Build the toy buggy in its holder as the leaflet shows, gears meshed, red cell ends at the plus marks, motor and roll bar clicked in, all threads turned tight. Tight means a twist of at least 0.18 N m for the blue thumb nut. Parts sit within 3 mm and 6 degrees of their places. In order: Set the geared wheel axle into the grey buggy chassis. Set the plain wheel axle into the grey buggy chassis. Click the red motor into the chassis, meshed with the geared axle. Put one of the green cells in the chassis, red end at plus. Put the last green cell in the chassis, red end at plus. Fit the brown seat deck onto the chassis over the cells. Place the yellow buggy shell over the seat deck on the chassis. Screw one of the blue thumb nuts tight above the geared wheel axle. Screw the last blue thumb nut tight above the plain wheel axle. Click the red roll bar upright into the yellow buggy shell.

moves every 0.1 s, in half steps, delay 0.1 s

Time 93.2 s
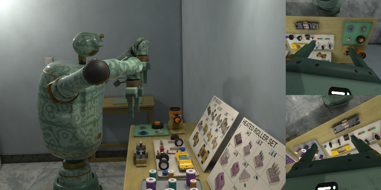C510 R491584581499600500521500598110e460526516 L502560659499600500521500598110e491516731

hold
R498494500 L498494500
R498482500e496486502 L496482500e488474500
R498468500e492470504 L496468500e480452502
R496456502500500498500e488458504 L496456500500500498500e478442500
R496448502e488454506 L496448502e478440500
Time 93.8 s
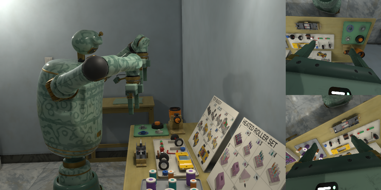C510 R490577581500600500521500598110e458520516 L502554659500600500521500598110e488507731

R498450500e488454506 L498450502e480444500
R500458500e490456506 L500456500e484450498
R500462500e492460506 L500460498e488454498
R500460500e492460504 L500460500e488454498
R500460500e492460504 L500462500e488456500
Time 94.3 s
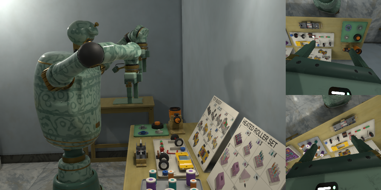C510 R490565581500600500521500598110e455508518 L502541659500600501521500598110e483493730

R500462500e492462504 L500462500e490458500
R500462500e492460504 L500462500e490456500
R500458500e492456506 L500458500e488452498
R498460500e494460504 L500460500e490454498
R500466500e496462504 L500466500e492456498
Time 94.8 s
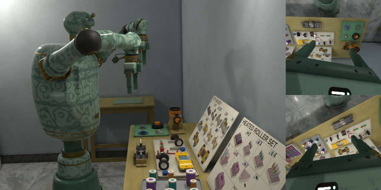C510 R490554581500600500521500598110e453497519 L502531659500600501521500598110e481480729

R500478500e498470504 L500478500e494464500
R500490500500500502500e500486502 L500490500500500502500e496480500
R500498500e500494502 L500498500
hold
hold
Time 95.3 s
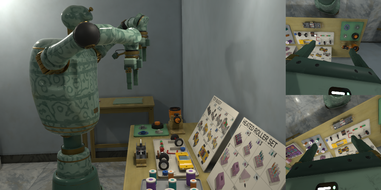C510 R491552581499600500521500598110e453493520 L502528659499600501521500598110e480475729

hold
B500499499
B502493491
B506480475
B510465458
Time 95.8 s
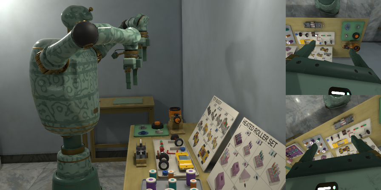C510 R489551576499600499524501597110e449492514 L503528653499600500524500597110e484475722

B512456446
B513453442
B512456446
B509465458
B506479475
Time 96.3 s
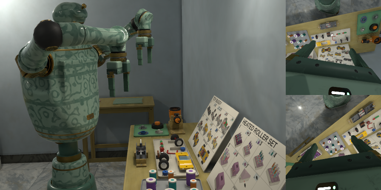C510 R476552534499600501543500590110e425493483 L505528607499600501542499591110e499475681

B504490488
L504500512498500500500 B506489486
B511480475
B517471464
B520464455
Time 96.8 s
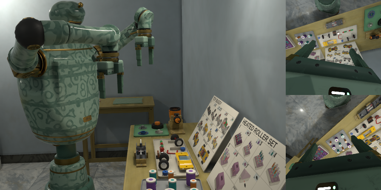C510 R470551518499600500550501586110e415492470 L505528589499600500550500587110e506475661

B521462451
B520464454
L498498508 B517469460
B513477470
B508487484
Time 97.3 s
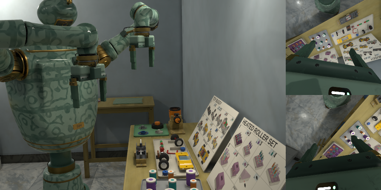C510 R455552487499600501563500577110e393493450 L501528551499600501563499578110e513475624

hold
hold
hold
hold
hold
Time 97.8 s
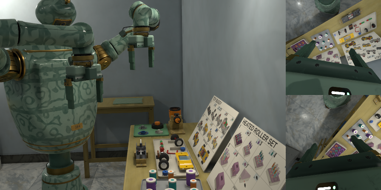C510 R455551486499600500564500577110e392492449 L501528550499600501564500577110e514475621

hold
hold
hold
hold
L500502500500500500492
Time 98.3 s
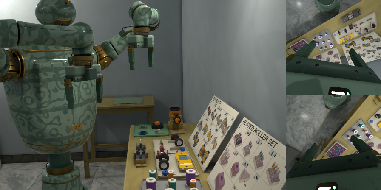C510 R455551486499600500564500577110e392492449 L501528550499600501564500577110e514475622

L502514504500498500500
L508534510500494500500
L516562518500490500500
L522588524500486500500
L524600526498482500500
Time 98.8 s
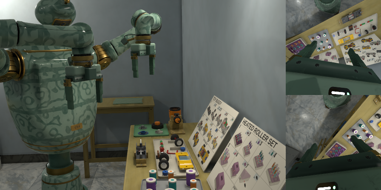C510 R455551486499600500564500577110e392493449 L505541553499600501558500582102e517483625

L526604526498478500500
L526606528500476500500
L526606528500476498500
L526606528498476498500
L526606528498476500500
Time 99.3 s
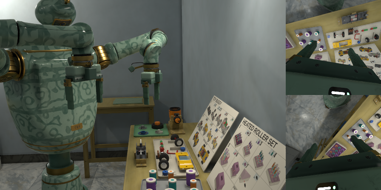C510 R455551486499600500564500577110e392492449 L512571561500600500538500592102e522499631

L526606528498476500500
L526606526498476498500
L526606526500478498500
L524606524500478500500
L522606520498480498500
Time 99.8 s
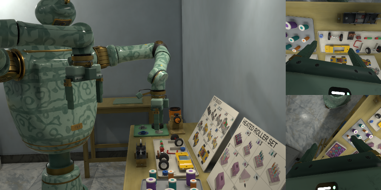C510 R455551486499600500564500577110e392492449 L519601568499600501517500598102e524514634

L516604514498484498500
L510590508
L506572504500496498500
L502548500
L500528498498500500500
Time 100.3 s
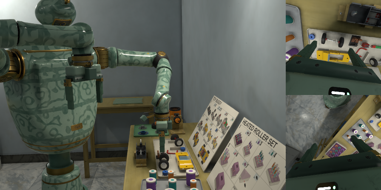C510 R455551486499600500564500577110e392492449 L521624570500600500509500600102e525526629

L500512500
hold
hold
hold
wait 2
Le494520514
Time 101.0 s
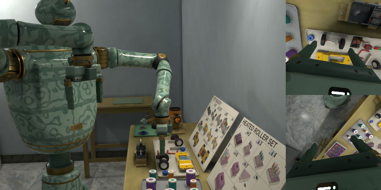C510 R455551486499600500564500577110e392492449 L521625570500600500510501600102e524527629

L500498500e488538526
L502500500500500498500e486542526
L502500500e486540522
Le484542522
L500498500e484538520
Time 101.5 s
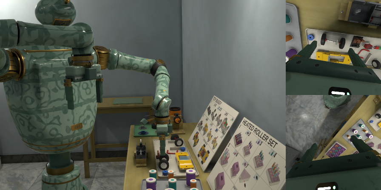C510 R455552486499600500564500577110e392493449 L521625570500600500510500600102e521537636

Le484536516
Le482538514
Le480540514
L500500500e484532510
Le492518504
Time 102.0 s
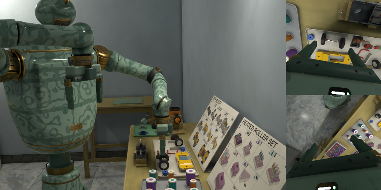C510 R455551486499600500564500577110e392493449 L521626570500600499509501600102e516547640

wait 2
L500498500
hold
L500504500
L500512500
L500526498502502500500
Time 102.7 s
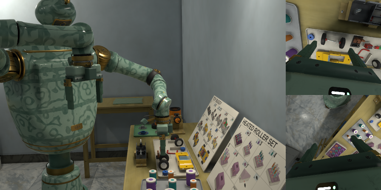C510 R455551486499600500564500577110e392493449 L521626570500600499509501600102e516548640

L500542498
L500548498
L500542500
L500532500500500498500
L500520502
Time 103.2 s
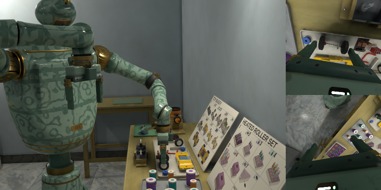C510 R455551486499600500564500577110e392493449 L521637570499600501510500599102e514554636

L500510500
hold
hold
hold
L498500500500500500485
hold
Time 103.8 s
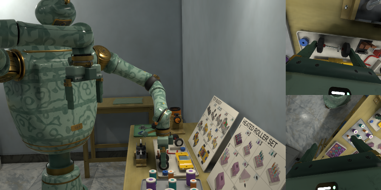C510 R455551486499600500564500577110e392493449 L521639570500600501510499599102e514555636

hold
L500498502
hold
hold
hold
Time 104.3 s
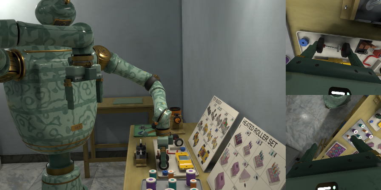C510 R455551486499600500564500577110e392493449 L521639570500600501510499599091e514554636

L500482500
L498462500
L494434508500504500500
L488416522500516500500
L468436554502544498500
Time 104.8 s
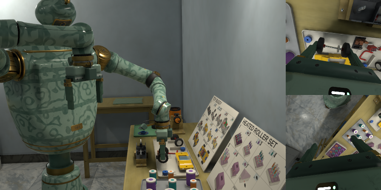C510 R455551486499600500564500577110e392493449 L520626572501600500516500599091e515548641

L451470584504572498500
L445490596504588498500
L443498598504596496500
L443502598504598496500
L445502596504596496500
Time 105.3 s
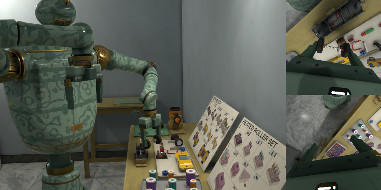C510 R455551486499600500564500577110e392493449 L506622597505600500583496556091e507535662

L445504596506590496500
L447510590506578498500
L462530564504550500500
L480548536502522500500
L494544514502508500500
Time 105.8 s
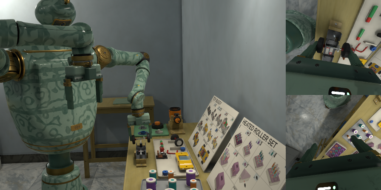C510 R455551486499600500564500577110e392493449 L495629616507600500600493501091e501526671

L498528504
L498512502
L498502500
hold
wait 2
L500500500
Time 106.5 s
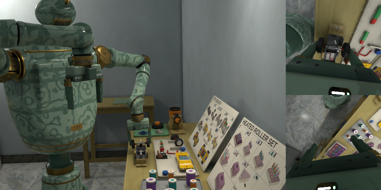C510 R455551486499600500564500577110e392493449 L495633617507600500600493500091e502529670

L502502500
L502504500
L502504500
L500506502
L502504502
L502504500500502504500
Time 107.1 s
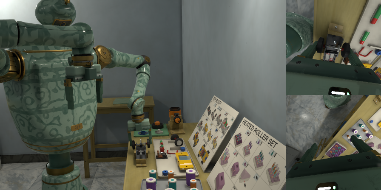C510 R455551486499600500564500577110e392493449 L495634617507600501600493500091e502530669

L500506500500502510500
L498508500500500512500
L498510500
L500510500
L498508500
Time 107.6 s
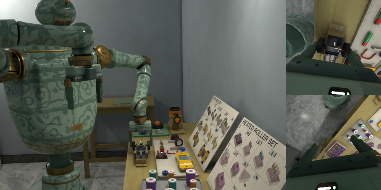C510 R455551486499600500564500577110e392493449 L495637617500600500600500499091e502531669

L498504500
hold
hold
L500500500500500500511
hold
hold
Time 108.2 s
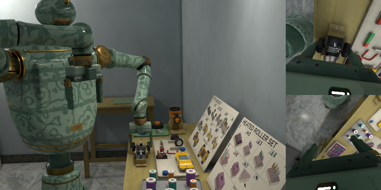C510 R455551486499600500564500577110e392493449 L495637617500600500600500499102e502531669

hold
L498496500
L500488500
L500482500
L498478500
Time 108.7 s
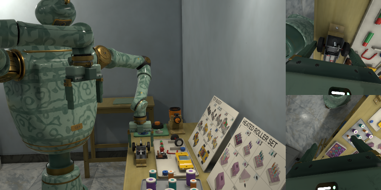C510 R455551486499600500564500577110e392493449 L495635617500600500600500499102e502530669

L500478502
hold
hold
hold
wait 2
L500498498
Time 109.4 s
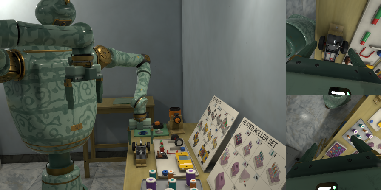C510 R455551486499600500564500577110e392493449 L495632617500600500600500499102e502528670

hold
Le492506506
hold
hold
Le490510506
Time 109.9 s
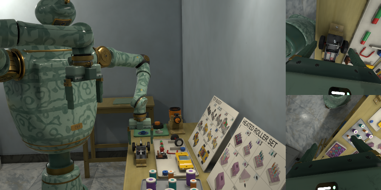C510 R455551486499600500564500577110e392492449 L495632617500600500600500499102e501529671

L502500498
L498500500500502500500e490508508
Le488510508
hold
L500500498e486514508
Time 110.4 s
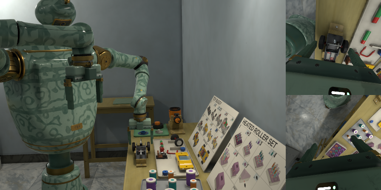C510 R455551486499600500564500577110e392492449 L495632617500600500600500499102e498531673

Le474522516
L500500498e466528520
Le456538522
Le444546524
Le434552522
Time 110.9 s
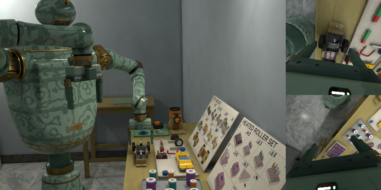C510 R455552486499600500564500577110e392493449 L495632617499600500600501499102e488540678

L500500498500500498500e424560517
L502500498e416568509
Le416570499
L502498500500500498500e414570489
Le438550488
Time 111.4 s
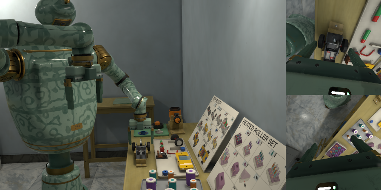C510 R455552486499600500564500577110e392493449 L495632617500600500600500500102e465557679

hold
hold
hold
L500484500
L508468504500504500500
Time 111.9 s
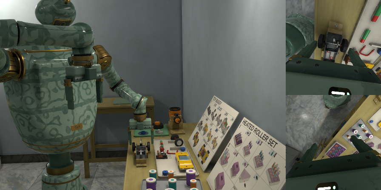C510 R455551486499600500564500577110e392493449 L496631617500600500600500500102e463559678

L538466520500524500500e528464514
L570472536500550500500e538456514
L590484547500572500500e542460508
L600494549502584500500e544470500
L602498551502592498500
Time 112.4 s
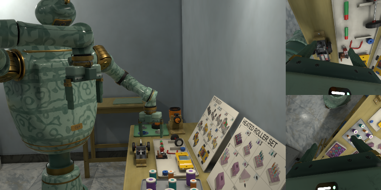C510 R455551486499600500564500577110e392493449 L515625627499600500587501451102e473549681

L602498551500596498500
L600498551500592498500
L596498549502582496500e538494484
L582506543502562496500e530504482
L562514532500542498500e526510480
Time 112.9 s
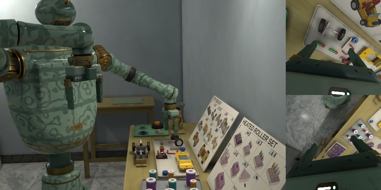C510 R455551486499600500564500577110e392493449 L540626640500600499527500404102e484546677

L534518520500522498500
L512520508502508498500
L502514502
hold
hold
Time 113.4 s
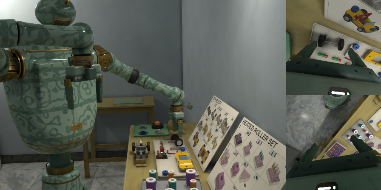C510 R455551486499600500564500577110e392492449 L545630642500600500517500401102e486548675

hold
hold
L496510504
L494524508502498500500
L496536510502496500500
L498542508
